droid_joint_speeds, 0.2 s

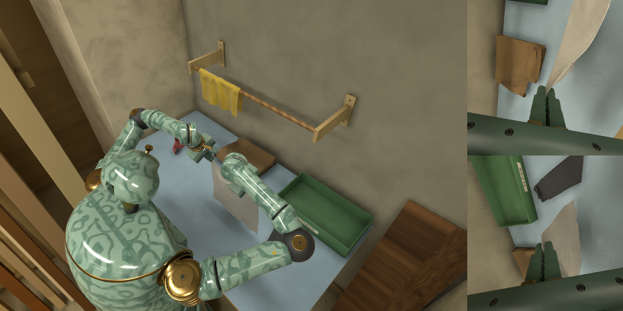R joints 106 35 -74 120 128 -128 39, 449 -120 331, 42 0 -91, -91 1 -42, 2. L joints 110 35 -79 120 126 -122 35, 450 119 330, 42 0 -91, -91 0 -42, 2. Torso joints 351. Base. Camera -45 -548 1158, 49 52 -70, 71 -70 -2

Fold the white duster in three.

[0.04, 0.01, -0.04, 0.08, 0.10, 0.04, 0.07, 1.00, 0.05, 0.03, -0.05, 0.08, 0.12, 0.00, 0.06, 1.00, 0.000, 0.000, 0.000, 0.00]
